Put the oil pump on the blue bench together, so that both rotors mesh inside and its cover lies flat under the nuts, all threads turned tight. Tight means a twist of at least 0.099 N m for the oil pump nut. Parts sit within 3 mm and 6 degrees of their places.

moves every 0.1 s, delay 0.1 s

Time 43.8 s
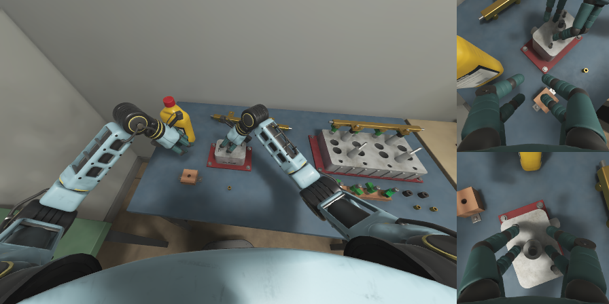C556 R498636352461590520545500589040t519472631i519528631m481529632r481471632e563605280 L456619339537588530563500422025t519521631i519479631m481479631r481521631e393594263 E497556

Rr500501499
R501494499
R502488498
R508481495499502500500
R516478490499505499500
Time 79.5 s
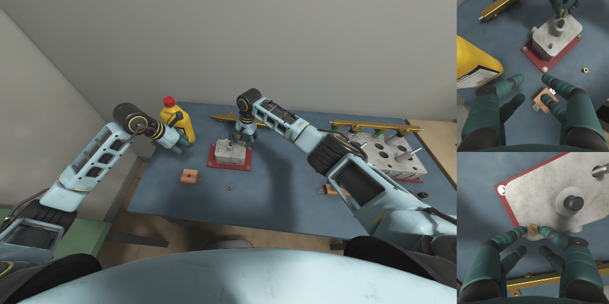C556 R516641359501600500410501544020t518482631i519518631m481518631r481482631e564582299 L456619339537588530563500422025t519521631i519479631m481479631r481521631e393594263 E497556

R497500500500482500500
R499500499501488500500
Ri500501501
R501500499500498500500
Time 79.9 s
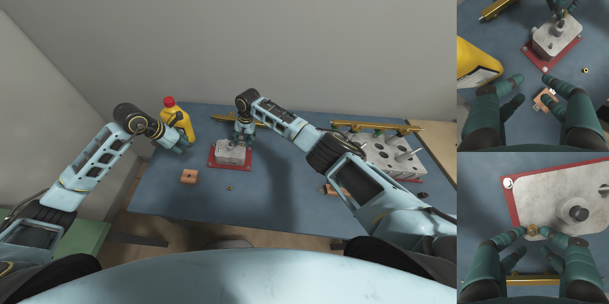C556 R515641360501600500403501525020t519481631i519518631m481518631r481482631e563581300 L456619339537588530563500422025t519521631i519479631m481479631r481521631e393594263 E497556

R501500499
hold
hold
Rt500504500i500495500m500495500r500505500
hold
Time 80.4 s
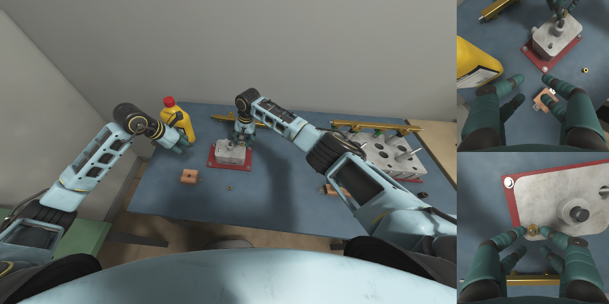C556 R515641360501600500403501524020t519481631i519518631m481518631r481482631e563581300 L456619339537588530563500422025t519521631i519479631m481479631r481521631e393594263 E497556

Rt500504500i500495500r500505500
Rt500504500i500495500m500495500r500505500
Rt500502500i500495500m500495500r500505500
Rt500499500i500500499r500505500
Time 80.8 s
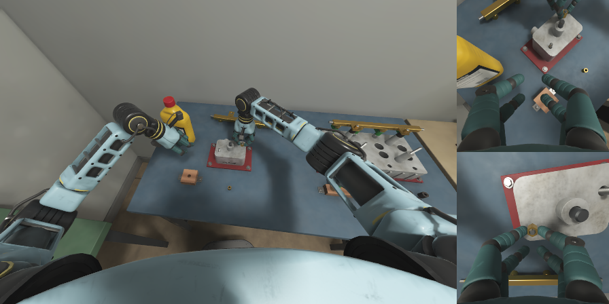C556 R515641360500600500403501524012t519485631i519514631m481513631r481487631e563581300 L456619339537588530563500422025t519521631i519479631m481479631r481521631e394594263 E497556

Rm500495500r500505500
Rm500495500r500505500
Rm500495500r500504500
Rt500506498i500491497m500492496r500509496
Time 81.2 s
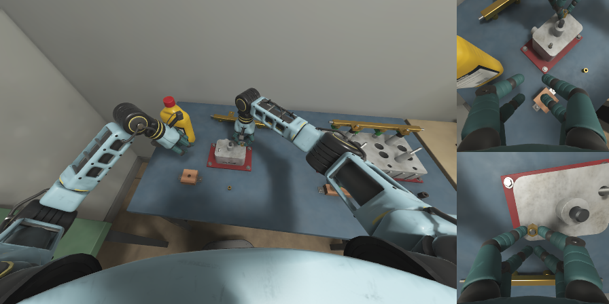C556 R515641360501600500403501524013t519485631i519514631m481508631r481493631e563581300 L456619339537588530563500422025t519521631i519479631m481479631r481521631e393594263 E497556

Rt500518491i500473486m500475483r500526482
Rt500528483i500460471m500462467r500539466
Rt500529481i500458466m500460463r500540462
Rt500528482m500461464
hold
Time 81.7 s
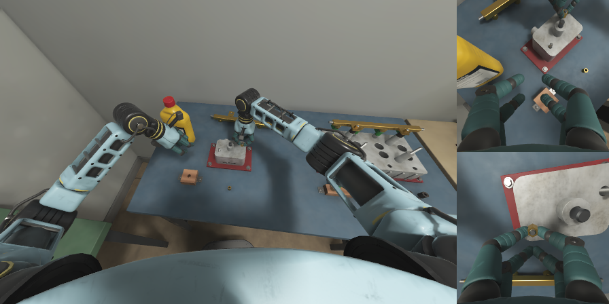C556 R515641360501600500403501524007t519488629i519512630m481505630r481496630e563581300 L456619339537588530563500422025t519521631i519479631m481479631r481521631e393594263 E497556

Rr500539463
Rt499528483
hold
R501499498500501500500
R502499498500508500500
R503499498500515500500
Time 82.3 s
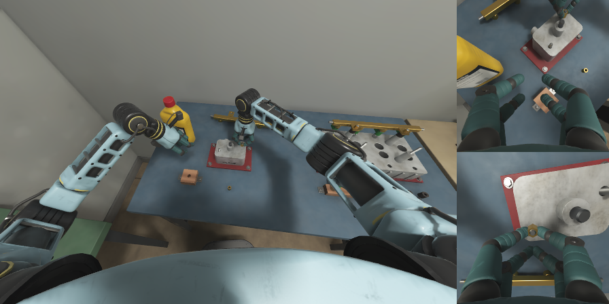C556 R515641360500600500403500525007t518488629i519512630m481505630r481496630e563581300 L456619339537588530563500422025t519521631i519479631m481479631r481521631e393594263 E497556

R504499498500520500500
R504499497501523500500
R504499497501523500500
R504499497500524500500
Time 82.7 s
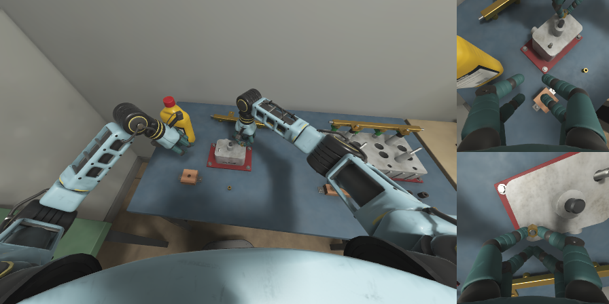C556 R516641359500600500412500547007t518488629i519512630m481505630r481496630e564583299 L456619339537588530563500422025t519521631i519479631m481479631r481521631e393594263 E497556

R504499497500523500500
R504499497500522500500
R503499497500516500500
hold
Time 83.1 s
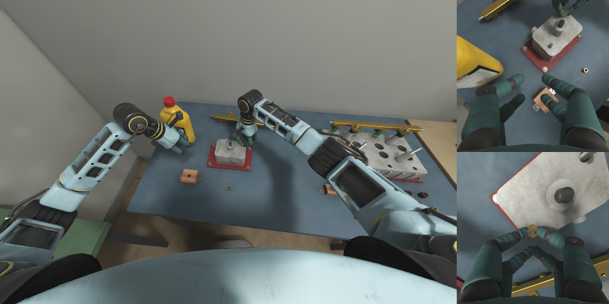C556 R517641359500600500427500568007t517488629i519512630m481505630r481496630e565584298 L456619339537588530563500422025t519521631i519479631m481479631r481521631e393594263 E497556

hold
hold
hold
R502499498500507500500
R503499497500513500500
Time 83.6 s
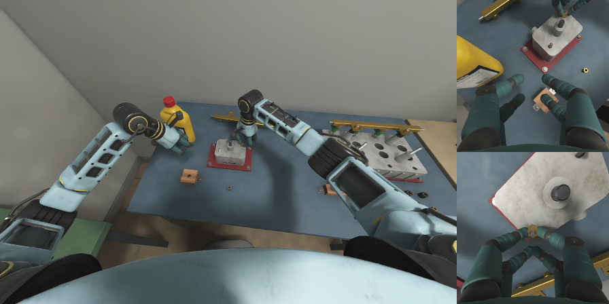C556 R517641358500600500430500572007t517488629i519512630m481505630r481496630e565584298 L456619339537588530563500422025t519521631i519479631m481479631r481521631e393594263 E497556

R503499497500518500500
R503499497500519500500t502527483i499458466e501499500
R503499497500514500500i499458466
Ri498458466
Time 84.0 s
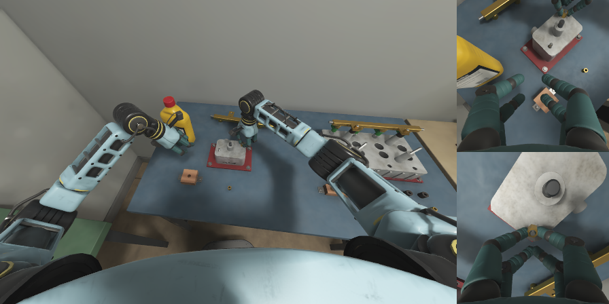C556 R518641358500600500445500584007t518488629i519512630m481505630r481496630e566585297 L456619339537588530563500422025t519521631i519479631m481479631r481521631e393594263 E497556

Ri498458466
Ri498458466
Ri498458466
Ri498458466
R501499498500504500500i498458466
R502499498500509500500i498458466
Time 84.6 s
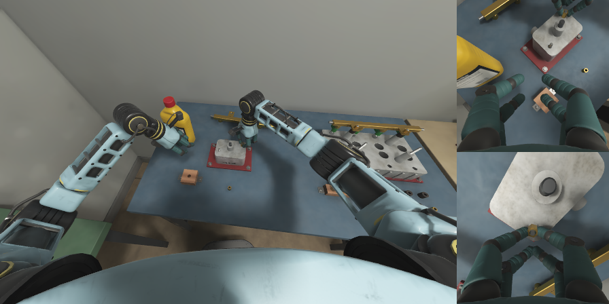C556 R518641357500600500448500586008t518488629i519512630m481505630r481496630e566585297 L456619339537588530563500422025t519521631i519479631m481479631r481521631e394594263 E497556

R502499497500513500500i498458466
R502499497500515500500i498458465
R502499497500513500500i498458465
Ri498458465
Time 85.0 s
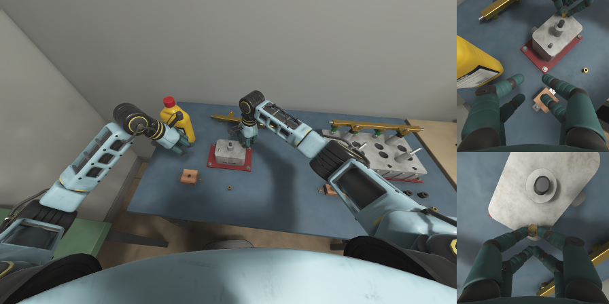C556 R518641357500600500459500591008t518488629i519512630m481505630r481496630e566586297 L456619339537588530563500422025t519521631i519479631m481479631r481521631e393594263 E497556

Ri498458465
Ri498458465
Ri498458465
Ri498458465
Ri498458465
Ri498458465
R501499498500505500500i497458465
R502499497500512500500i497458465
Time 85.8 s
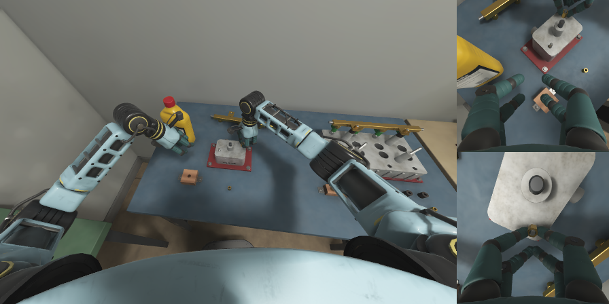C556 R519641357500600500464500593008t518488629i519512630m481505630r481496630e567586296 L456619339537588530563500422025t519521631i519479631m481479631r481521631e393594263 E497556

R502499497500514500500t501527484i497458465
Ri497458465
Rt502527484i497458465
R501499498i497458465
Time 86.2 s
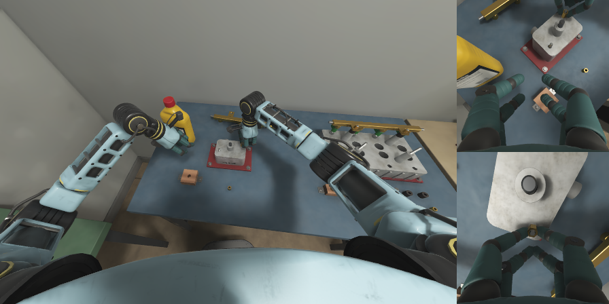C556 R519641356500600500475500597008t517488629i519512630m481505630r481496630e567587296 L456619339537588530563500422025t519521631i519479631m481479631r481521631e394594263 E497556

R501499498500502500500i497458465
Ri497458465
Ri497458465
Rt501521488i498465476m500468475r500532474
Rt500508497i499487494m500488493r500513493
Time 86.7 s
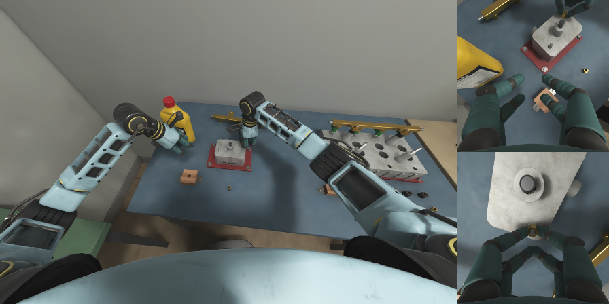C556 R519641356500600500476500597008t518488629i519512630m481505630r481496630e567587296 L456619339537588530563500422025t519521631i519479631m481479631r481521631e393594263 E497556

Rt500499500i500501500m500501500r500499500
Rt500497500i500503500m500503500r500497500
Rt501495500i500504500m500504500r500495500
Rt501493501i500506500m500511500r500488500
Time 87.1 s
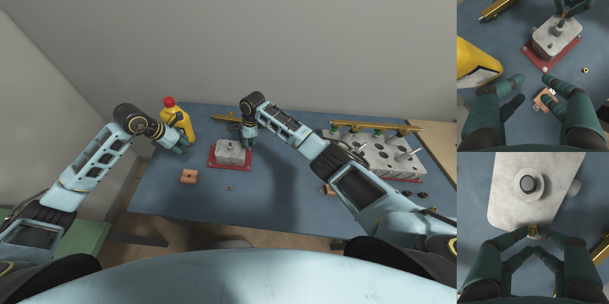C556 R519641356500600500477500597014t517485630i519516630m481508630r481493630e567587296 L456619339537588530563500422025t519521631i519479631m481479631r481521631e393594263 E497556

Ri500507500
Rt501499501i500505501m500508501r500491501
R501499499i500501501m500504501
Ri500498501
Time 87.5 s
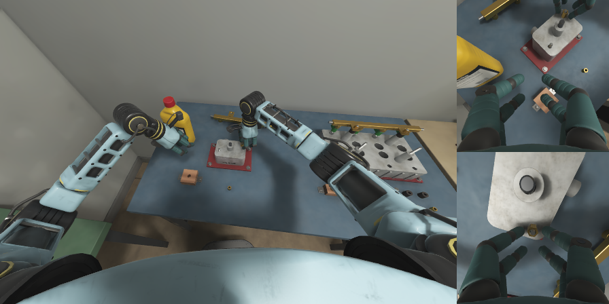C556 R519641356500600500477500597025t518480631i519522631m481518631r481482631e567587296 L456619339537588530563500422025t519521631i519479631m481479631r481521631e393594263 E497556

Rt500502500i500496499m500497499r500504499
R501499499t500499500i500498500m500501500r500499500
hold
R500498499
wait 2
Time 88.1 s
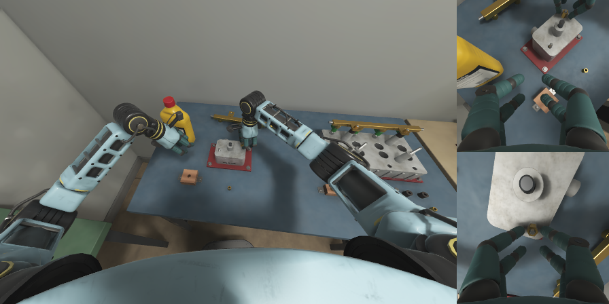C556 R519641356500600500477500597023t519480631i519519631m481519631r481481631e567587296 L456619339537588530563500422025t519521631i519479631m481479631r481521631e393594263 E497556

R501499498
hold
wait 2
R501494499 L504501496499500501500
R501488499 L509504493498501502500
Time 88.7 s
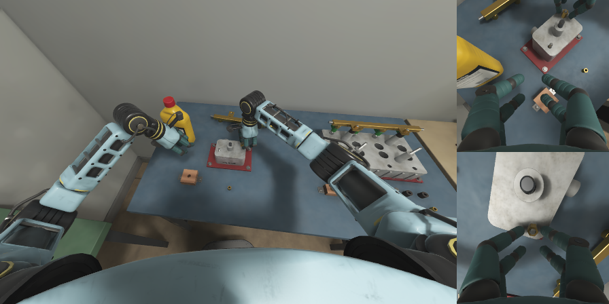C556 R519641356500600500477500597023t519480631i519519631m481519631r481481631e567587296 L456619339537588530563500422025t519521631i519479631m481479631r481521631e393594263 E497556

R501481499500502501500 L517509486497502505500
R501476500499504502500 L525514480495503507500
R503472500499509504500 L534520473493504509500
R506469501499514506500 L539523470492505510500
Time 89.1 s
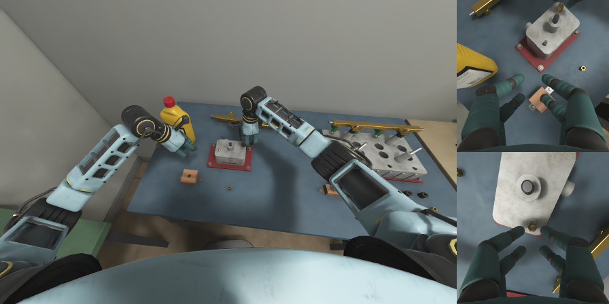C556 R519635356499600500479500598023t519480631i519519631m481519631r481481631e568586297 L460622335533591526561500421025t519521631i519479631m481479631r481521631e396595264 E497556

R510469501499518508500 L542523467492505511500e531514516
R513470501499520510500 L543521466492506512500e535514517
R517475501500521510500 L545518464491506513500e538511520
R519481500501522510500 L546517464491506513500e536500526
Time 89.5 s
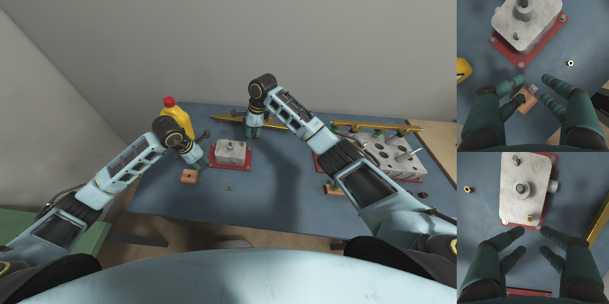C556 R521625357491600500498500600023t519480631i519519631m481519631r481481631e571584296 L473630324522596516556500417025t519521631i519479631m481479631r481521631e405599269 E497556

R521487500501522510500 L543522465491506513500e532493529
R522491500502522510500 L538529469492506513500e529490527
R522494500503521510500 L529534475494505510500e525492520
R522496499503521509500 L521535481496503507500
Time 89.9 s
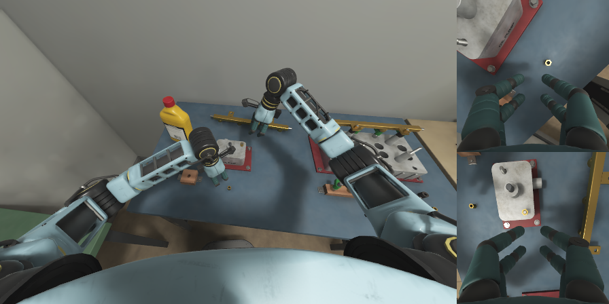C556 R527619358479598505524500597023t519480631i519519631m481519631r481481631e578587293 L488638313507600505550500414025t519521631i519479631m481479631r481521631e416599278 E497556

R521497498504521509500 L513529487497502504500
R521498498504522509500 L507521491
R521499498505522509500e523508478 L503511495499501501500
R521500498505521508500 L501505498
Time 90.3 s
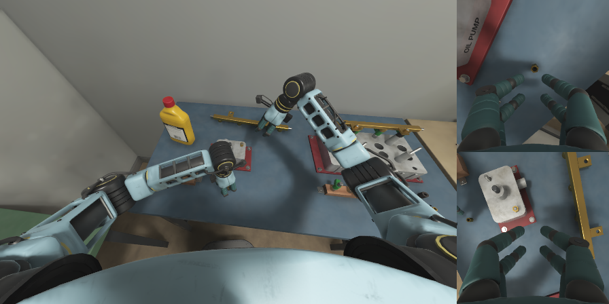C556 R534618358471594516547500588023t519480631i519519631m481519631r481481631e586590286 L493649307500600500547500412025t519521631i519479631m481479631r481521631e422599280 E497556

R520500498505519507500
R518501498505517506500
R513502498504514505500
R508503498503509503500
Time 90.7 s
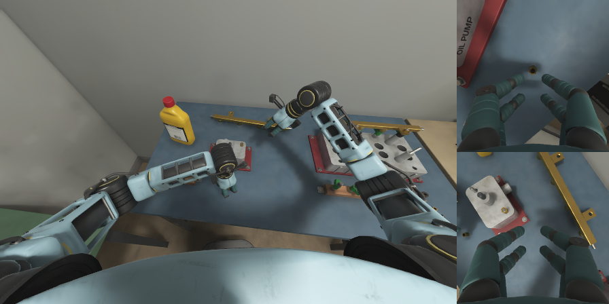C556 R542619358468590529567500575023t519480631i519519631m481519631r481481631e593593278 L494650307500600500547500412025t519521631i519479631m481479631r481521631e423599280 E497556

R504502498502505501500
hold
hold
hold
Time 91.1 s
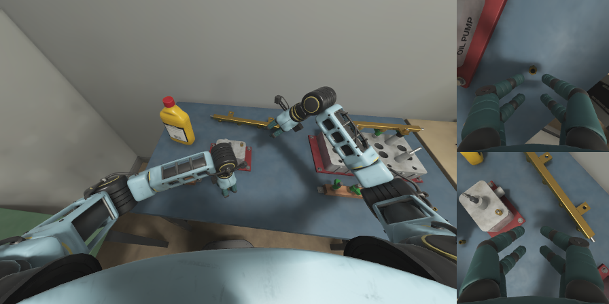C556 R544619358468589534573500569023t519480631i519519631m481519631r481481631e595594274 L494650307500600500547500412025t519521631i519479631m481479631r481521631e423599280 E497556

hold
hold
R498499499
R497499499
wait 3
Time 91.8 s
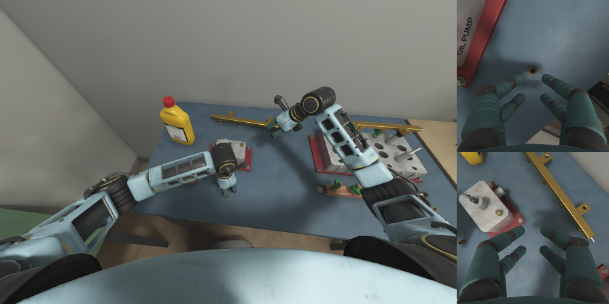C556 R544619358468589534573500569023t519480631i519519631m481519631r481481631e595594275 L494650307500600500547500412025t519521631i519479631m481479631r481521631e423599280 E497556

hold
L499502499500504500500
L499504500500508500500
L498507501500514500500
L498509502500517500500
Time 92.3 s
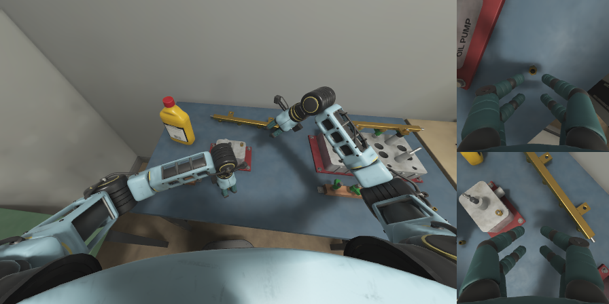C556 R544619358468589534573500569023t519480631i519519631m481519631r481481631e595594275 L494651308500600500544500410025t519521631i519479631m481479631r481521631e422599280 E497556

L498510502500518499500
L499511502501517499500
L499512500501512499500
L499513499
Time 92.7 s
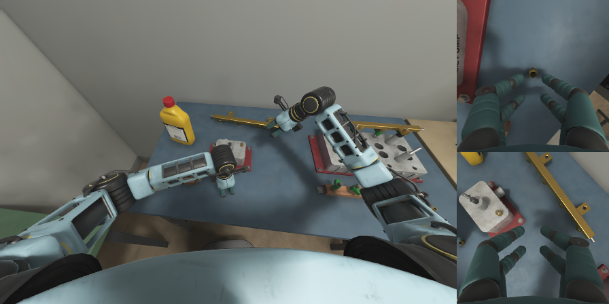C556 R544619358468589534573500569023t519480631i519519631m481519631r481481631e595594275 L494654308500600500525500403025t519521631i519479631m481479631r481521631e422598281 E497556

L499513499
L499512499500500500500
hold
L499503499
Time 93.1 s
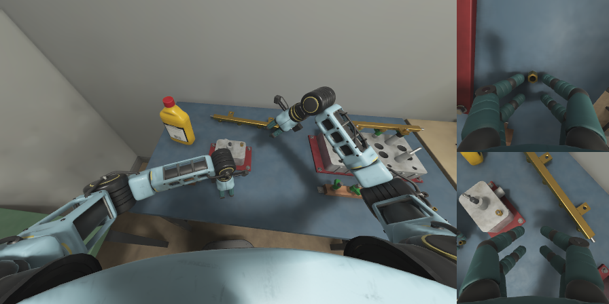C556 R544619358468589534573500569023t519480631i519519631m481519631r481481631e595594275 L494659309500600500519500402025t519521631i519479631m481479631r481521631e422598281 E497556

hold
hold
Lt500495500i500505500m500505500r500495500
hold
Lt500494500i500505500m500505500r500495500
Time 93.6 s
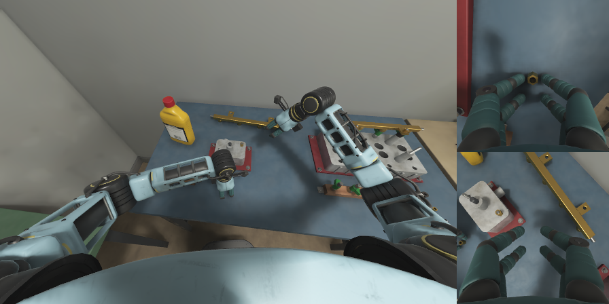C556 R544619358468589534573500569023t519480631i519519631m481519631r481481631e595594275 L494659309500600500520500402021t519519631i519481631m481481631r481519631e422598281 E497556

Lt500494500i500505500m500505500r500495500
Lt500494500i500505500m500505500r500495500
Lt500494500i500505500m500505500r500495500
Lt500500499i500500499m500505500r500495500
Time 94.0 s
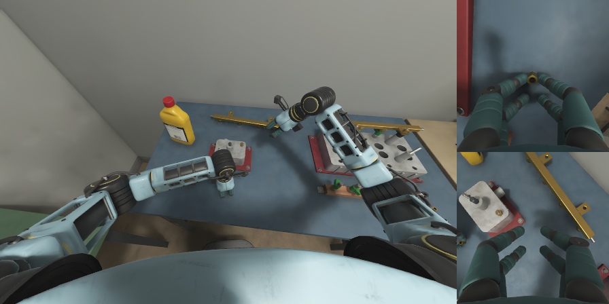C556 R544619358468589534573500569023t519480631i519519631m481519631r481481631e595594275 L494659309500600500520500402012t519513632i519485632m481487631r481513631e422598281 E497556

Li500500499m500505500r500495500
Lm500505500r500495500
Lm500505500r500495500
Lt500498500i500504499m500502499r500498499
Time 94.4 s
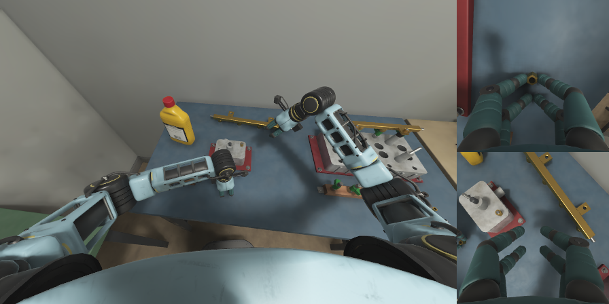C556 R544619358468589534573500569023t519480631i519519631m481519631r481481631e595594275 L494659309500600500520500402013t519514631i519484631m481492631r481508631e422598281 E497556

Lt500494498i500510497m500508496r500493496
Lt500490496i500515494m500513493r500487493
Lt500489495i500516493m500514492r500486492
Li500516493m500514493r500486493
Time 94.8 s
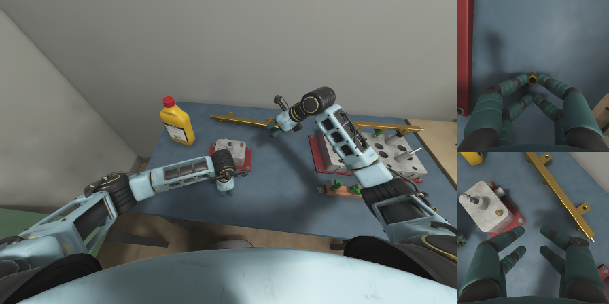C556 R544619358468589534573500569023t519480631i519519631m481519631r481481631e595594275 L494659309500600500520500402010t519512630i519486631m481494630r481506630e422598281 E497556

Lt500490496
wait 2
L499495499
L499489499
L499480499500498500500
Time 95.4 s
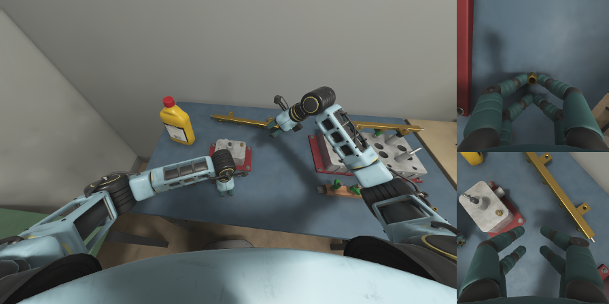C556 R544619358468589534573500569023t519480631i519519631m481519631r481481631e595594275 L494659309500600500520500402009t519512630i519486631m481494630r481506630e422598281 E497556

L499472500500496500500e499496504
L498461503500494500500e499493506
L496452508500491500500e500490509
L493449517500488500500
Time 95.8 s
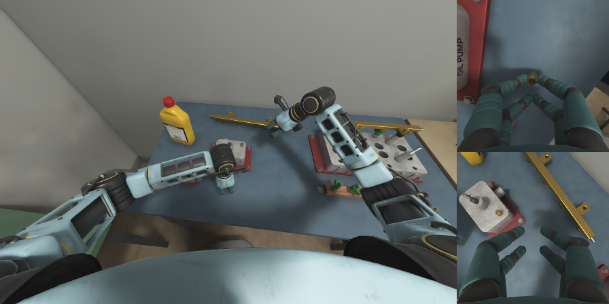C556 R544619358468589534573500569023t519480631i519519631m481519631r481481631e595594275 L494650309500600501523500403009t519512630i519486631m481494630r481506630e421597282 E497556

L491453527500486500500
L487465538499483500500
L485478547499481501500
L483490552500480500500
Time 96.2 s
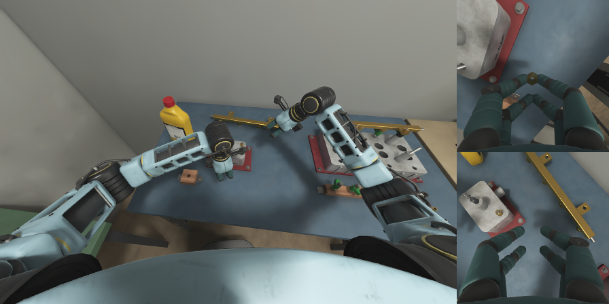C556 R544619358468589534573500569023t519480631i519519631m481519631r481481631e595594275 L491635318501600501538500408009t519512630i519486631m481494630r481506630e422591287 E497556

L483497554501480500500
L484501550501481500500e513491509
L486504544501483500500
L490507530501488500500
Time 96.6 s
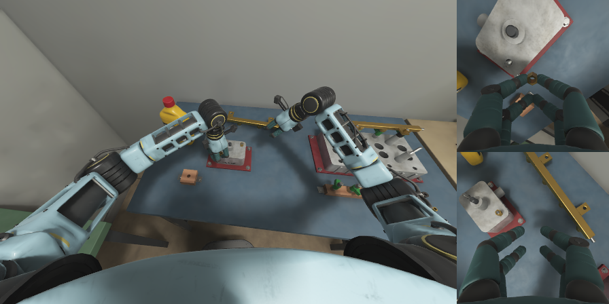C556 R544619358469589534573500569023t519480631i519519631m481519631r481481631e595594274 L486633336500600499559499419009t519512630i519486631m481494630r481506630e425587290 E497556

L494509518501493500500
L496507507
L498504502
R499499498 L499501499
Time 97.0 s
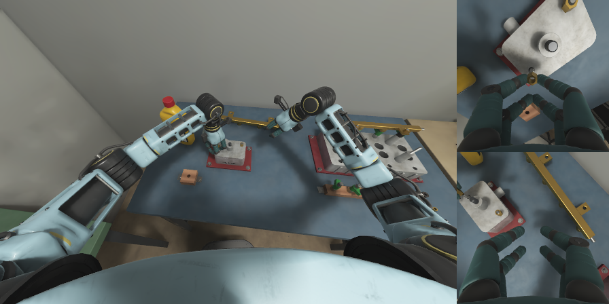C556 R544619358468589534573500569023t519480631i519519631m481519631r481481631e595594274 L483635344500600499568499426009t519512630i519486631m481494630r481506630e428586291 E497556

L499500498501500500500
hold
hold
L499500499
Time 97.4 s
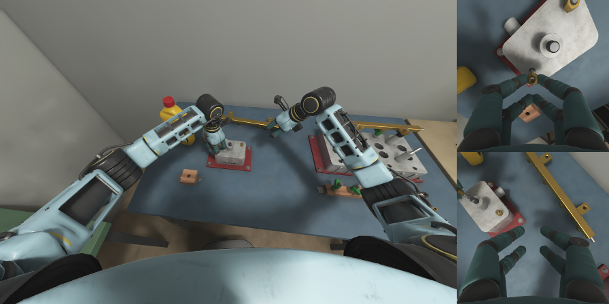C556 R544619358468589534573500569023t519480631i519519631m481519631r481481631e595594274 L483635344500600500568500426009t519512630i519486631m481494630r481506630e427586291 E497556

hold
L500501499
L501502499
L501504499
L500506499
L499507499
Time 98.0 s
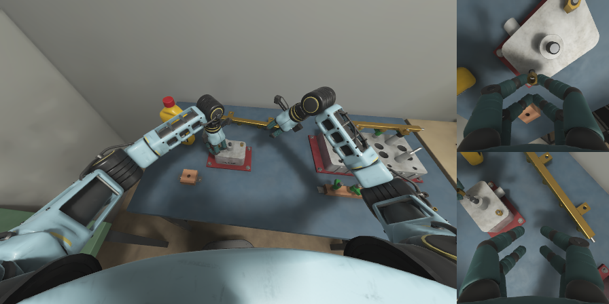C556 R544619358468589534573500569023t519480631i519519631m481519631r481481631e595594274 L484636344500600500568500426009t519512630i519486631m481494630r481506630e428586291 E497556

L499507499500501500500
L499506499500503500500
L499505500500507500500
L498503500500514500500
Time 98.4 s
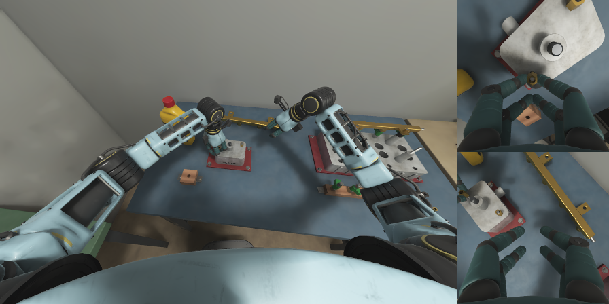C556 R544619358468589534573500569023t519480631i519519631m481519631r481481631e595594274 L484639344500600500567500426009t519512630i519486631m481494630r481506630e428587291 E497556

L497501501500519500500
L497500502500522500500
L498500502500522500500
L498500502500521500500
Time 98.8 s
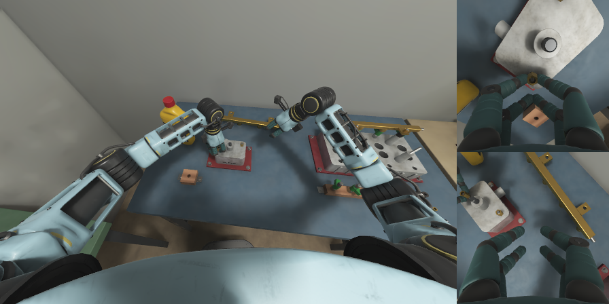C556 R544619358468589534573500569023t519480631i519519631m481519631r481481631e595594275 L483640345500600500551500414009t519512630i519486631m481494630r481506630e428585292 E497556

L498500501500517500500
L499500501
hold
hold
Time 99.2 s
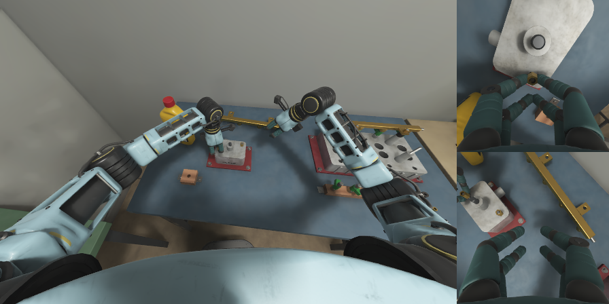C556 R544619358468589534573500569023t519480631i519519631m481519631r481481631e595594274 L483640346500600500532500405009t519512630i519487631m481494630r481506630e428584293 E497556

hold
Lt500493497i500512495m500510495r500490495
Lt500498499i500504498m500504498r500496498
Lt500501500i500499500m500499500r500501500
Lt500503500i500497500m500497500r500503500
Lt500504500i500495500m500495500r500505500
Lt500506500i500494500m500490500r500509500
